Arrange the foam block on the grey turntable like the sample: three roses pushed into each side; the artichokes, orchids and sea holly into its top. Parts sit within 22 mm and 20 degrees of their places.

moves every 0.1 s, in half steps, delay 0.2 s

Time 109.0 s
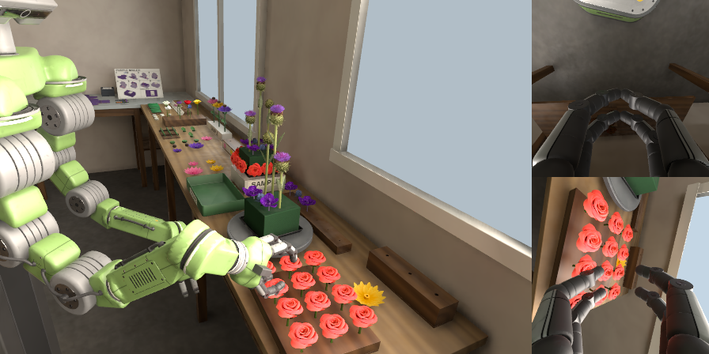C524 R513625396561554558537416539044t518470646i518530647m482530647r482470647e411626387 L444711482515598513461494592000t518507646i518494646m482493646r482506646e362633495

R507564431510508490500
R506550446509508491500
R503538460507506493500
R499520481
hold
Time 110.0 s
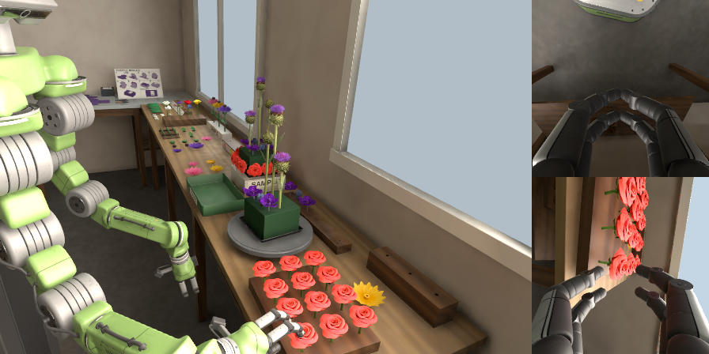C524 R516644375571540558531408526044t518470646i518530647m482530647r482470647e409631382 L444711482515598513461493592000t518507646i518494646m482493646r482506646e362633495

hold
R498496504
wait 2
R500500503i500499500m500499500r500501500
R509506513t500504500i500495500m500495500r500505500
R519512523501500502500
R526516533t500504500i500495500m500495500r500505500
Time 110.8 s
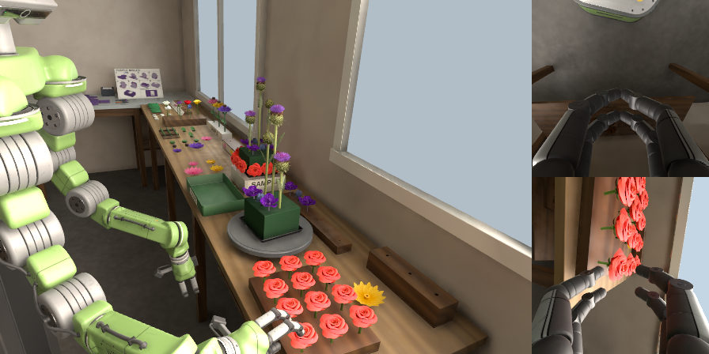C524 R517644375571540558531408526043t518470646i518529647m482529647r482470647e409631382 L444711482515598513461493592000t518507646i518494646m482493646r482506646e362633495

R531518536t500504500i500495500m500495500r500505500
R531518532t500504500i500495500m500495500r500505500
R525514524t500504500i500495500m500495500r500505500
R515508517t500504501i500495500m500495500r500505500
R507504510t500504501i500495500m500495500r500505500
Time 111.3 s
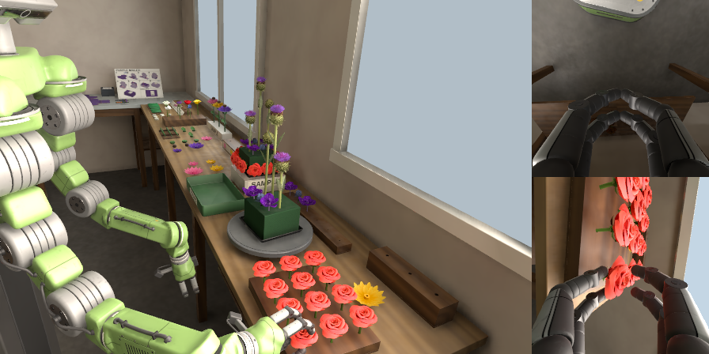C524 R525649383570541559532409525029t518477646i518522647m482522647r482478647e413631384 L444711482515598513461493592000t518507646i518494646m482493646r482506646e362633495

Rt500504500i500495500m500495500r500505500
Rt500506500i500495500m500495500r500505500
Rt500506500i500494500m500495500r500505500
Rt500501500i500499500m500500499r500502500
Rt500504498i500493497m500494497r500505498
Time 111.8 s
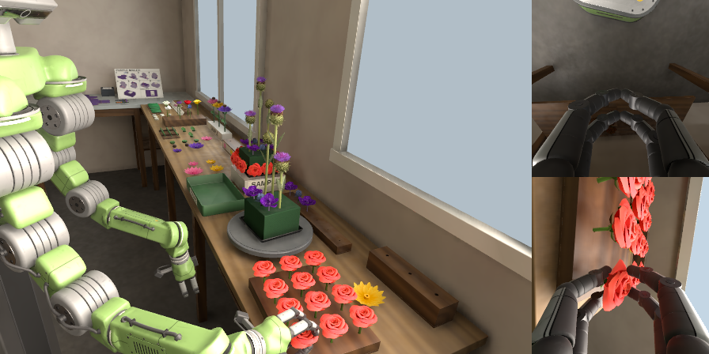C524 R527650385570541558532409525018t518482647i518516647m482516647r482484647e414631384 L444711482515598513461493592000t518507646i518494646m482493646r482506646e362633495

Rt500507496i500488494m500489495r500510495
R498494501t500511495i500485493m500485494r500513494
R498476501t500510496i500486494m500487495
R497456502i500487495m500488496
R496442505496496498500
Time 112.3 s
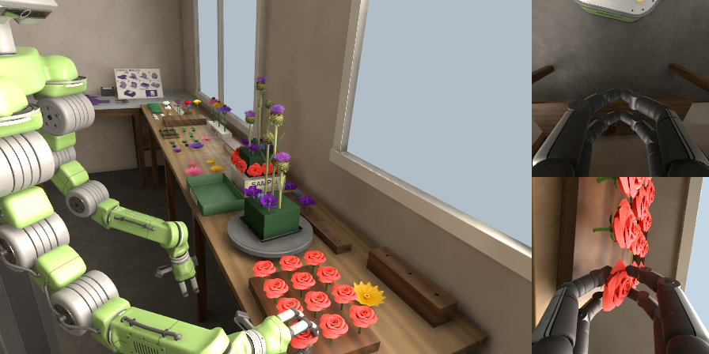C524 R527648385570540558532409525015t518483646i518514646m482514646r482486646e414631384 L444711482515598513461493592000t518507646i518494646m482493646r482506646e362633495

R500436510491488494500t500508497i500489496m500490497r500509497
R501440522479474488500t500506498i500491497m500493498r500507498
R500448534469462481500
R494452549462454475500
R484458563458448473500m500492497
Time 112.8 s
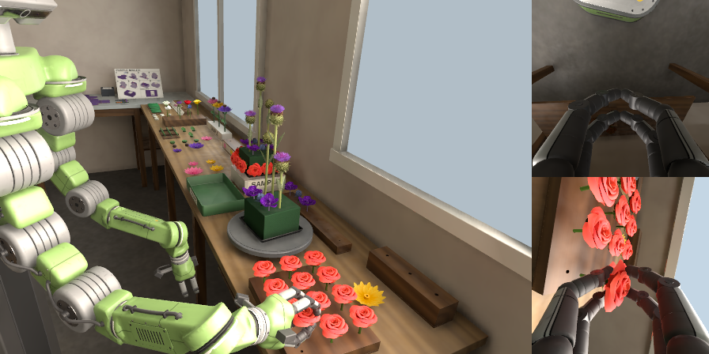C524 R527635389565543563521410539014t518484646i518514646m482514646r482487646e420626382 L444711482515598513461493592000t518507646i518494646m482493646r482506646e362633495

R474466573457446475500
R466474579457446475500t500507498i500489496m500490497r500509497
R459484587458446473500t500508497i500487495m500489496r500510496
R452492594458444473500r500511496
R444500600460444475500
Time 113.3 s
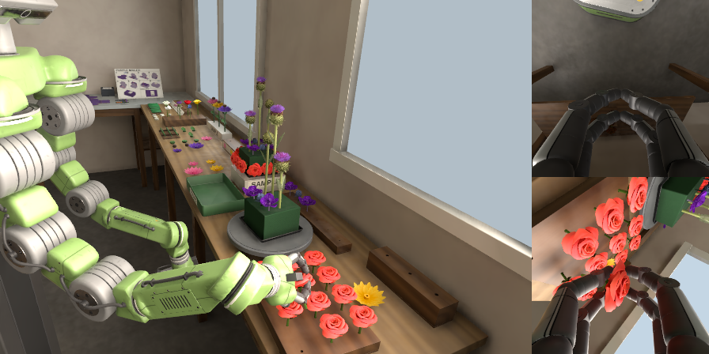C524 R519626409543557570469437571013t518484646i518514646m482513646r482487646e425621387 L444711482515598513461493592000t518507646i518494646m482493646r482506646e362633495

R439506606458444476500e495508551
R432512611458446476500e488512555
R429518613458446476500e483512559
R429520613460444475500e480508561
R431522612461444477500e483510559 Le500498500
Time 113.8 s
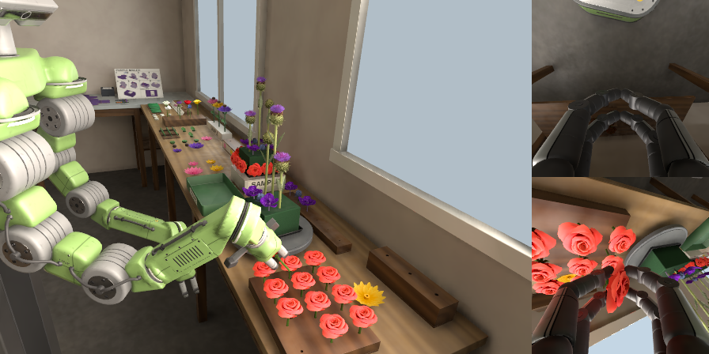C524 R505629435526574562427473563011t518485646i518513646m482513646r482488646e423624401 L444711482515598513461493592000t518507646i518494646m482493646r482506646e362633495

R435524609460444475500
R441524602461444474500t500506498i500490496r500508497
R446524596463444473500t500504499i500493497m500493497r500505498
R448528592463444473500
R453530586463446473500
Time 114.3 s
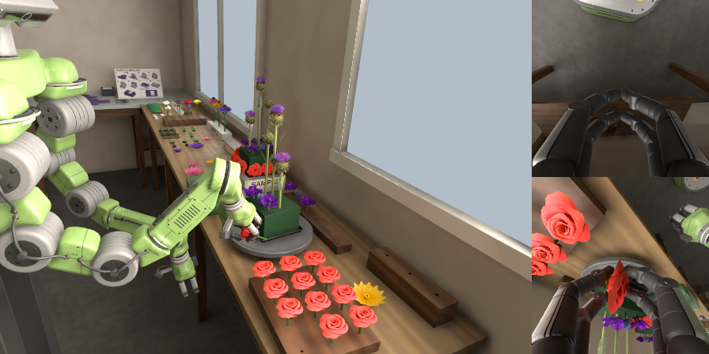C524 R488636463519589542403511520011t519485646i518512646m482513646r482488646e418627417 L444711482515598513461493592000t518507646i518494646m482493646r482506646e362633495

R460528578464446471500t500506498i500492497m500492497r500507497
R470526564471452474500i500491496m500491496r500509496
R478522551476460478500t500507497i500489495m500489495r500510496
R484518536483470483500
R489514523486476488500t499504498i500493497m500493497r500505498
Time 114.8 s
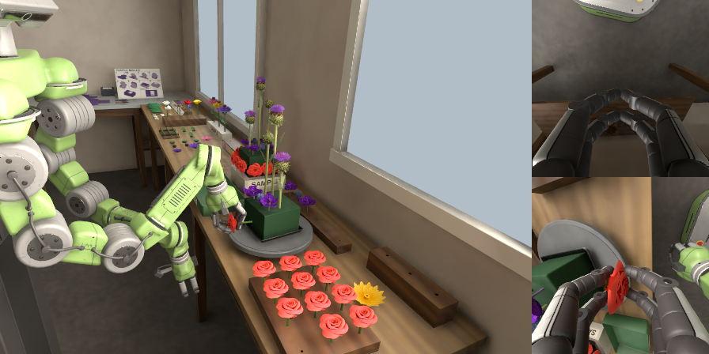C524 R478644483527594523412533467011t519485646i518512646m482513646r482488645e413630429 L444711483515598513461494592000t518507646i518494646m482493646r482506646e362633495

R493506510
R497500502499496498500i501494498
hold
hold
hold
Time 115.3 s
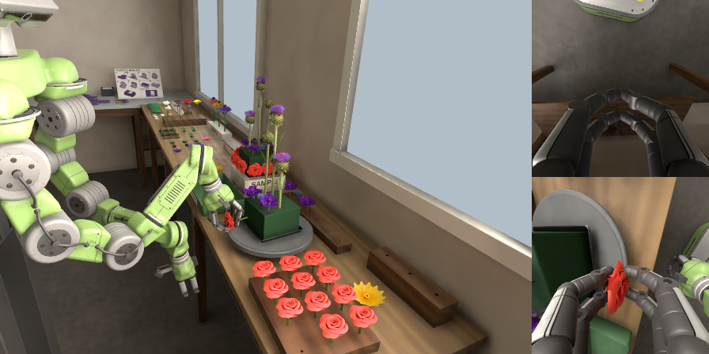C524 R476647488531593519420536451011t518485646i518512646m482512646r482488645e412631431 L444711483515598513461494592000t518507646i518494646m482493646r482506646e362633495

hold
hold
R498500497
Li500504498
hold
R499498498
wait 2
R503502500496502505500
R510506503494504512500
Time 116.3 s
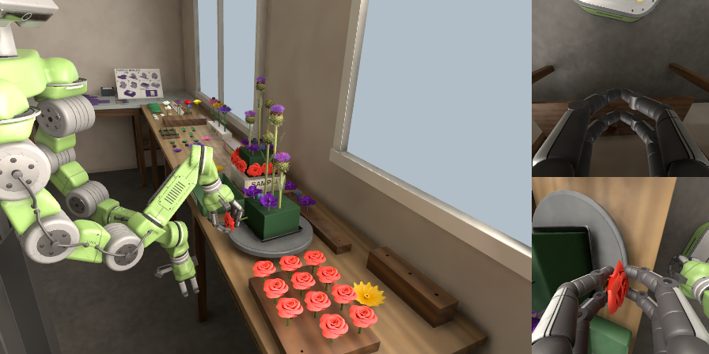C524 R476647487530593519420536452011t518485646i518512646m482513646r482488645e412632431 L444711483515598513461494592000t518507646i518494646m482493646r482506646e362633495

R517504507 Li500503499
R524500512
R525498514
R522496514
R517498510
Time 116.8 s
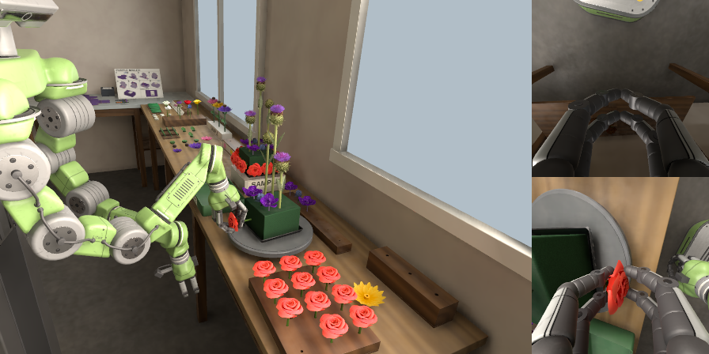C524 R481648490525595515417530452011t518485646i518512646m482513646r482488645e417627435 L444711483515598513461494592000t518507646i518494646m482493646r482506646e362633495

R513496508t500504499i501490496m501490496r501506498
Rt500505499i501489496m501488496r501507498
Rt500506498i501488495m501487495r501508497
hold
hold
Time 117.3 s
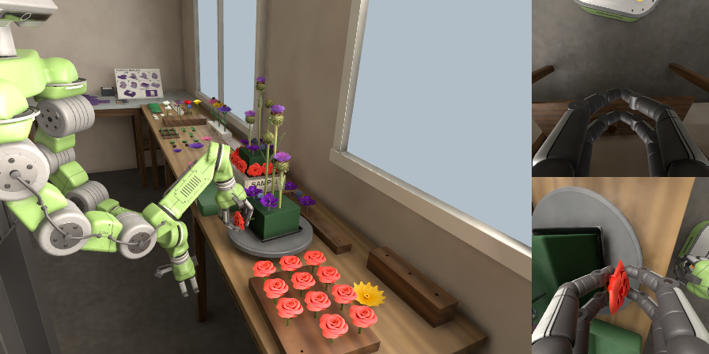C524 R484648492525595515417530452011t518486646i518513646m482513646r482489645e419626436 L444711483515598513461494592000t518507646i518494646m482493646r482506646e362633495

Rt500505498i500491497m500491496r500506498
R499496498502498496500t500502499i500497499m500497499r500502499
R499496498510498490500t500499500i500501500m500501500r500499500
R496494498518500484500t500498500i500501500m500501500
R494488495527502476500t500498500i500501500m500502500r500498500
R494482492535502470500t500498500i500501500m500502500r500498500
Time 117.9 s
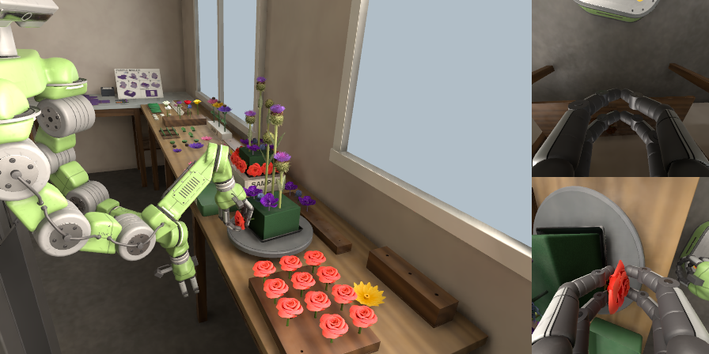C524 R484647492530593520419536453014t518485646i518514646m482515646r482487645e416630434 L444711483515598513461494592000t518507646i518494646m482493646r482506646e362633495

R493476490540504466500t500494500i500506499m500506499r500493500
R492474489537506466500t500489500i500513499m500512499r500485500
R494482492524504478500t500488500i500516499m500515499r500482500
Rt500492501i500510501m500510501r500488501
R500500500502500499500i500504501m500504501r500496501
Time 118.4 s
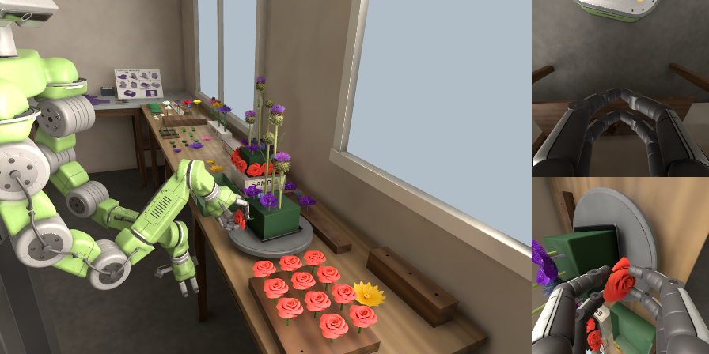C524 R484642490554572544433568472032t518476646i518524646m482524646r482477646e402641420 L443711482515598513461494592000t518507646i518494646m482493646r482506646e362633495

hold
R500500500502500499500i500499500m500499500
R503498500511502492500m500499500
R506498501520504483500
R512498503518504484500
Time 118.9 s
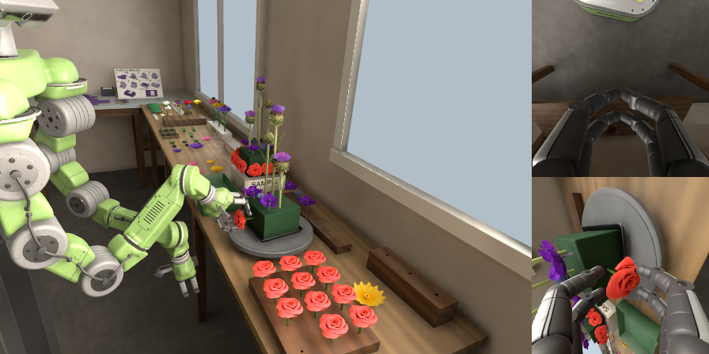C524 R484641491557567548435572476045t518470647i518531647m482531647r482470647e401643419 L444711483515598513461494592000t518507646i518494646m482493646r482506646e362633495

R516498508512502489500
R521496512505502494500i500497500
R522498514m500497500
R518500511i500495500m500496500
R514498509i500494499m500495499
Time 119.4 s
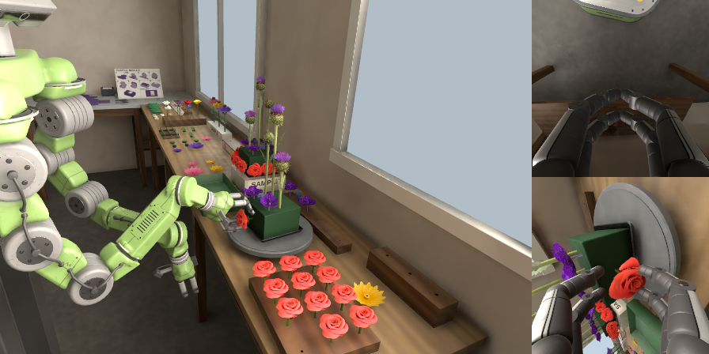C524 R488641492563558552441579484048t518470647i518534647m482533647r482470647e399644417 L443711482515598513461494592000t518507646i518494646m482493646r482506646e362633495

Ri500493499m500494499
hold
Ri500493499m500494499
Ri500493499
R497496500t500499500i500493499m500494499
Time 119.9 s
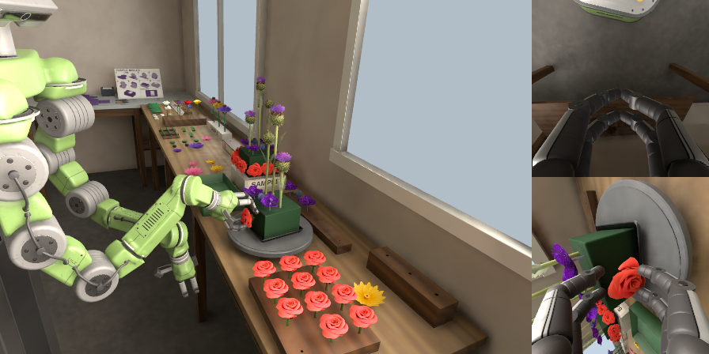C524 R490641493563558552441579484045t518471647i518532647m482531647r482470647e400644418 L443711482515598513461494592000t518507646i518494646m482493646r482506646e362633495

R485490489i500493499
R476478478504504502500
R498456470511514512500i500501500m500499500
R531432465518526521500i500504501m500503501
R558410461526536528500 Li500504498
R572402456532542534500
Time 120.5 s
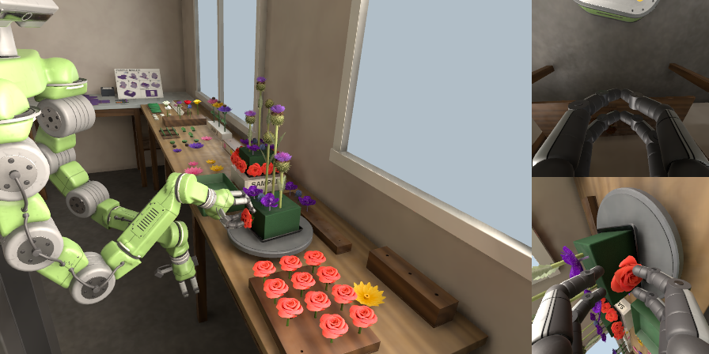C524 R489634488564558550436576493040t518470647i518526646m482526646r482470647e403642418 L443711483515598513461494592000t518507646i518494646m482493646r482506646e362633495

R578398451536546536500m500502500
R577396446537548535500i500501500m500501500
R575398443539550533500
R573406440541550532500
R569416435544550530500
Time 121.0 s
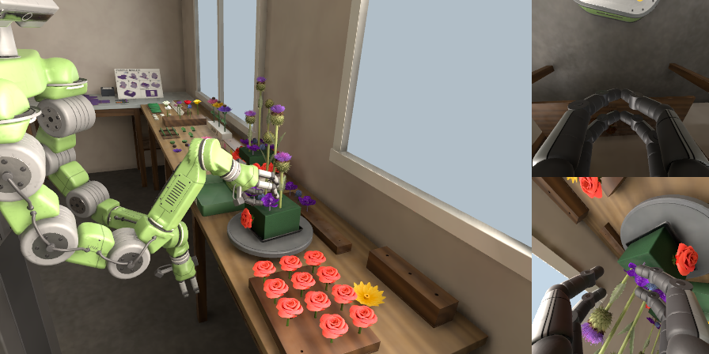C524 R509608476564563544423548543044t518470647i518529647m482530647r482470647e427624424 L444711483515598513461494592000t518507646i518494646m482493646r482506646e362633495

R564428431546552526500
R555448426549554519500
R544470421550554511500
R530504412552552504500 Li500503499
R515532405553550501500
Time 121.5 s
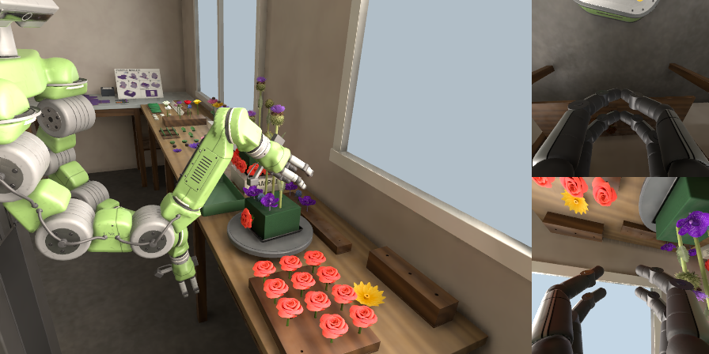C524 R527590457569561539449502586044t518470647i518530647m482530647r482470647e438612417 L444711482515598513461494592000t518507646i518494646m482493646r482506646e362633495

R508558398554548503500
R505572395557544508500
R504584393558540512500
R504586396558536515500
R502590397557532518500
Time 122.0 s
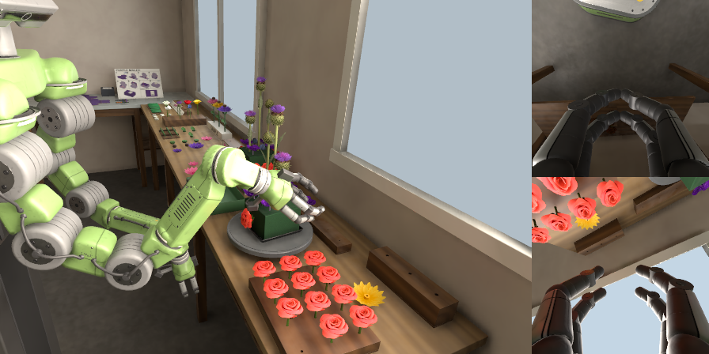C524 R532602430582547534490454588044t518470647i518530647m482530647r482470647e425629403 L444711482515598513461494592000t518507646i518494646m482493646r482506646e362633495

R500592398557528518500
R499592400556526519500
R500590404553524518500
R501580416549520516500
R499570427542516514500
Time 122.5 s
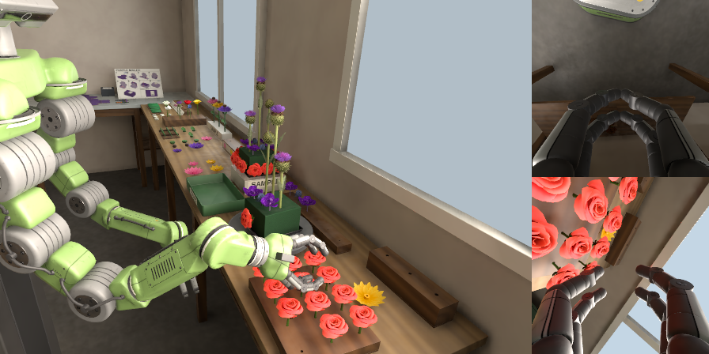C524 R533627402583543535522417550044t518470647i518530647m482530647r482470647e413637393 L444711482515598513461494592000t518507646i518494646m482493646r482506646e362633495

R498556442533514511500
R498542457524510510500
R497522475514506505500
hold
R497498502
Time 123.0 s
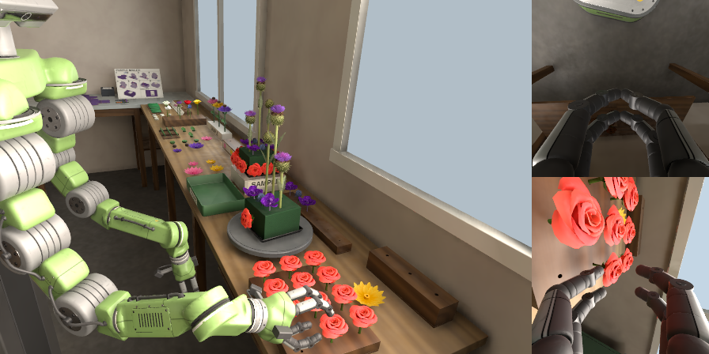C524 R533643386583541538537409517044t518470647i518530647m482530647r482470647e411638389 L444711482515598513461493592000t518507646i518494646m482493646r482506646e362633495

hold
hold
hold
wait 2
R498496504
hold
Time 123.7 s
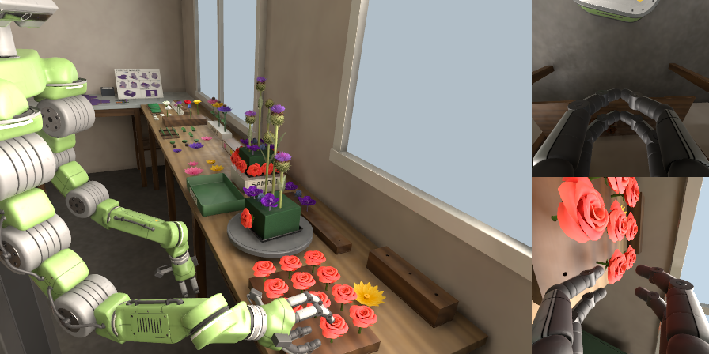C524 R533643385583540538537409517044t518470647i518530647m482530647r482470647e411638389 L444711482515598513461493592000t518507646i518494646m482493646r482506646e362633495

hold
hold
R510506510t500505500i500495500m500495500r500505500
R521514519
R530520525t500505500i500495500m500495500r500505500
R536522526t500505500i500495500m500495500r500505500
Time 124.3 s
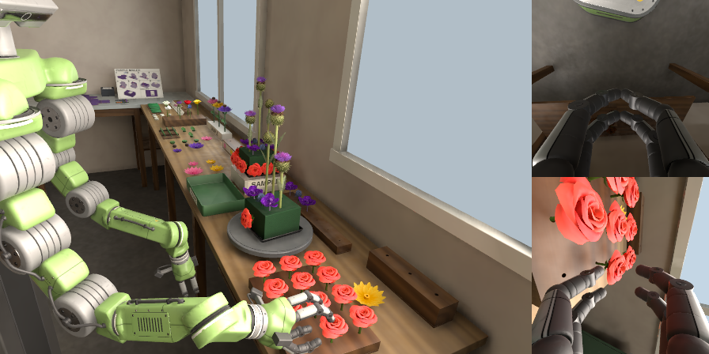C524 R535645387583540538537409517038t518473647i518527647m482527647r482473647e413638389 L444711482515598513461493592000t518507646i518494646m482493646r482506646e362633495

R534518523500500500500t500505500i500495500m500495500r500505500
R529514519t500505500i500495500m500495500r500505500
R518508511t500505500i500495500m500495500r500505500
R509502506t500505500i500495500m500495500r500505500
Rt500505500i500495500m500495500r500505500
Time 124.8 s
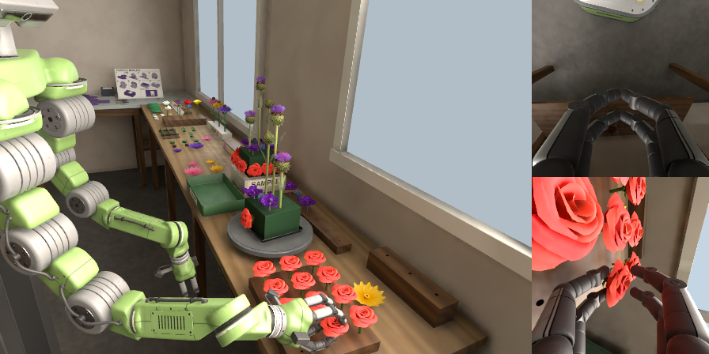C524 R544650392583541538537409517025t518480647i518521647m482521647r482479647e419636390 L444711482515598513461493592000t518507646i518494646m482493646r482506646e362633495

R498498501t500505500i500495500m500495500r500505500
Rt500500499i500495500m500499500r500501500
Ri500497500
Rt500505498i500495498m500493498r500506498 Lm500504499
Rt500510497i500491496m500489496r500512496
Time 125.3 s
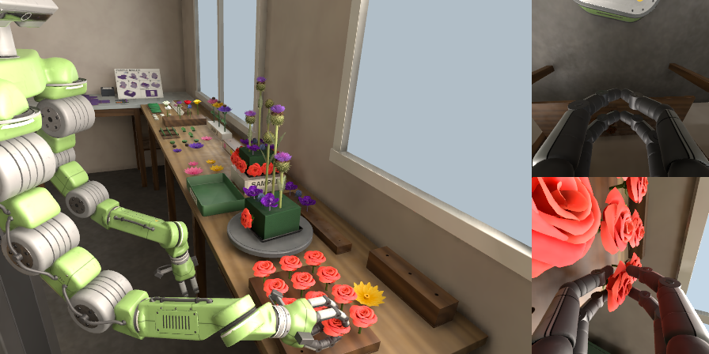C524 R544650393583540538537409517016t518483647i518515647m482517647r482483647e419636390 L444711482515598513461493592000t518507646i518494646m482493646r482506646e362633495

R498496501t500512496i500488494m500485494r500516494 Li500504498m500504498
R497478502 Lm500504498
R497456502500498500500i500487495r500513495
R496442505497496500500t500509497i500488495
R494432512492492496500
